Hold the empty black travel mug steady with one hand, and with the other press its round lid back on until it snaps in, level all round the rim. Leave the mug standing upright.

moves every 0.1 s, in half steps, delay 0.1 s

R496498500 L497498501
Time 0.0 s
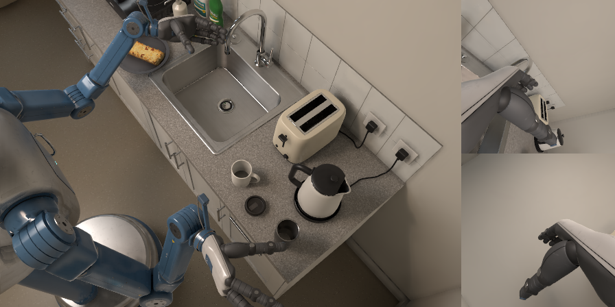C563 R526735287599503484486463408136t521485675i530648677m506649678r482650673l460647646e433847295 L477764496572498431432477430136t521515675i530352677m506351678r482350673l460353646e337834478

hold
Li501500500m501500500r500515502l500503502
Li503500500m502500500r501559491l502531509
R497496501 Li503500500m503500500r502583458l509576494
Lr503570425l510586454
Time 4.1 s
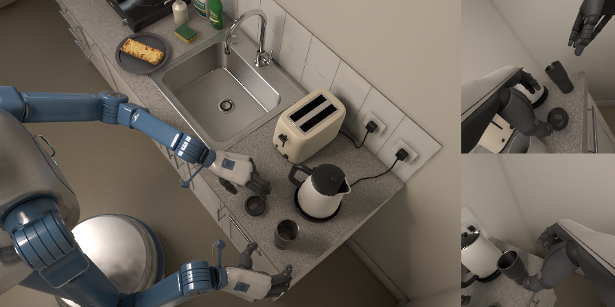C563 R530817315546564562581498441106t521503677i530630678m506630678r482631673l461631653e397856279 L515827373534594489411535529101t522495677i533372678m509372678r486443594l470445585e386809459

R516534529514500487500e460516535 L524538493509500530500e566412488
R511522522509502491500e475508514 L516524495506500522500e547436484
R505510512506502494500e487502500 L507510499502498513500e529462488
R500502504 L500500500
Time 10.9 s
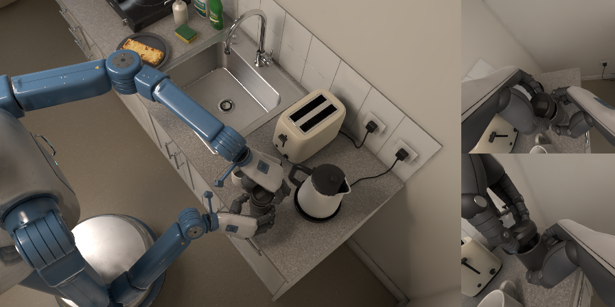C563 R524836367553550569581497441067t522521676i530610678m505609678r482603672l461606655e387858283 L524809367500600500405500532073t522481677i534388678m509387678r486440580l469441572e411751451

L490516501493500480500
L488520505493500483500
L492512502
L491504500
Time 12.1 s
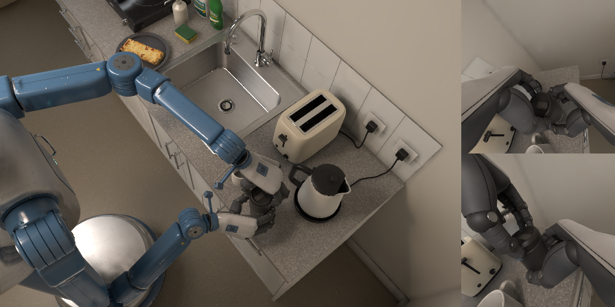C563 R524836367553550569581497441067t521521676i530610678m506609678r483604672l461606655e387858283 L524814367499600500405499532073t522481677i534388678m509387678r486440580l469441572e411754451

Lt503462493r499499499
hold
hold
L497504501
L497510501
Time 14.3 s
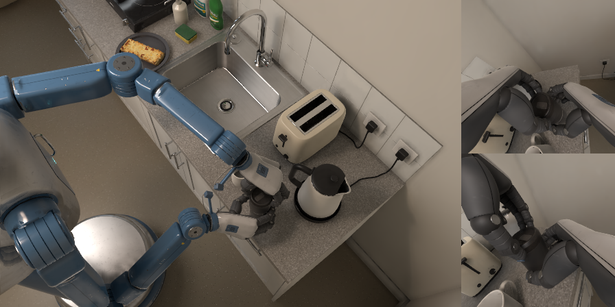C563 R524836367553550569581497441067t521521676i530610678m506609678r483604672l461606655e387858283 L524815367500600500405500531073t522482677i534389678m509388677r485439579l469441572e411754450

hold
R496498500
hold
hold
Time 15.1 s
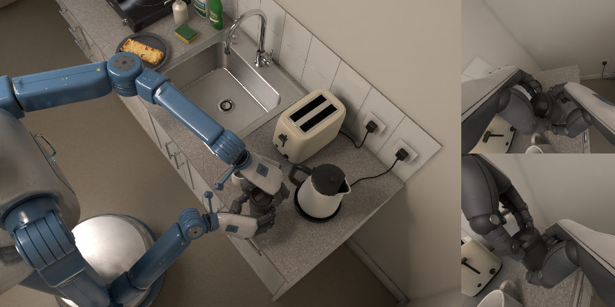C563 R524836367552550569581497441069t521519677i530611678m506609678r482604672l461606655e387858283 L524815367500600500405500531074t521483677i534388678m509387677r485439579l469441572e411754451

Ri500501500m500501500r500501500l500502500 Li500499500m500499500
R496498498t499500500m500501500r500501500 L496494500t500499500i500499500m500499500
R487494486t500498500i500503500m500503500r500503500l500504500 L496478500498500495500t500502500i500497500m500497500
R476490469t500495500i500507500m500506500r500509500l500509500 L495454502497500489500t500505500i500493500m500493500r500501502l501502503e495482518
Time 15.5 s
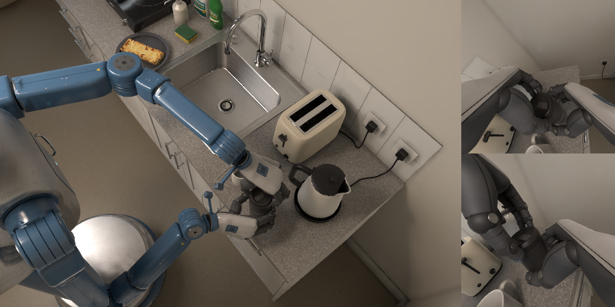C563 R524836367553550569581497441074t521517677i530613678m506612678r482606672l461608655e386858282 L524813367501600500405501531079t522485677i534385678m509385677r485439579l469441572e411754451

R459484446t500492500i500511500m500509500r500515500l500515500 L495422502494500481500t500508499i499491500m500491500r500501505l500502505e490472531
R449482427t500490500i500511500m500510500r500516500l500516499 L499400497491500475500t500509500i499490500m500489501r501504507l501504506e489470533
R450478412499500502500t500491500i500510500m500511500r500514500l501510499 L507394495489500469500t500509500i499490500m500489500r501502508l500502507e485462535
R461478404501500503500t500492500i500509500m500511500r500512500l501507498 L515400492488500464500t500508500i500490500m500490500r501500506l500500505e488458530
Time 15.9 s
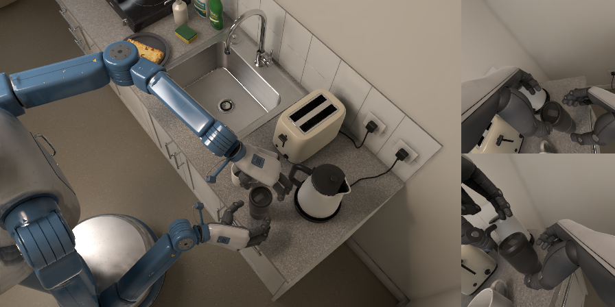C563 R516833355553550569581497441094t521508677i530625678m506622678r482622672l460625655e379855273 L525798367515599495406516531099t521494676i534375678m509374678r486442586l469444578e409748457

R473478403t500492500i500509500m500511500r500511500l501507498 L522406494488500464500i500494500m500495500r500500506l501500505e488476526
R480480407503500504500t500493500m500508500r500508500l500507498 L520416493487502466500r499500503e492500519
R485482426l499506498 L516436495490500472500r499501503l501500502e492510514
R491486450 L511454497493500480500e497500505
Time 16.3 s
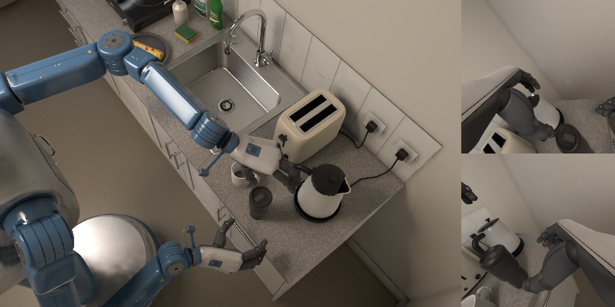C563 R511829334551550570581500441116t521498677i530635678m505635678r482636673l461634652e370845252 L532778365540591487414542528112t521500676i534367678m509367678r486443593l470445584e406743464

R494492477500500500500 L504474497l500500501e501492498
R495494493 L500490500497500496500e502496496
Le503500495
hold
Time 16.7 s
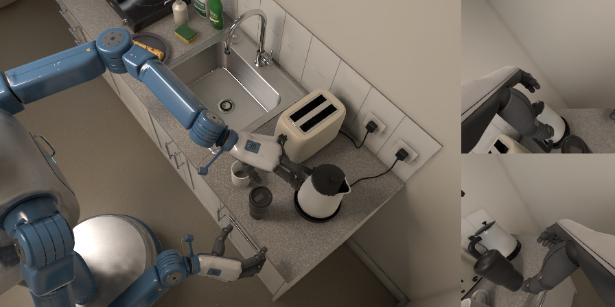C563 R510828331551550570581500441116t521497677i530635678m505635678r482636673l460636651e368843249 L533775364544589485416547528112t521500676i534367678m509367678r486443594l469445585e405741465

hold
hold
hold
hold
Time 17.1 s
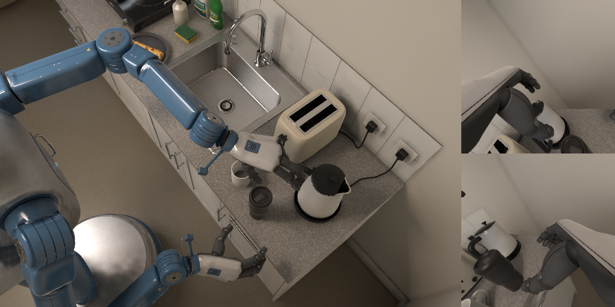C563 R510828331551550570581500441116t521497677i530635678m505635678r482636673l460636651e369844249 L533775364544588485416547527112t521500676i534367678m509367678r486443594l469445585e405741465

hold
hold
hold
hold
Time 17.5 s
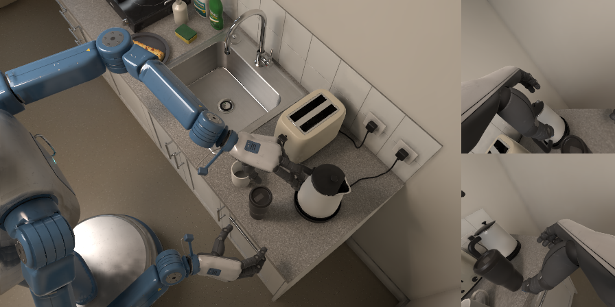C563 R510828331551550570581500441116t521497677i530635678m505635678r482636673l460636651e369844249 L533775364544588485416547527112t521500676i534367678m509367678r486443594l469445585e405741465

done
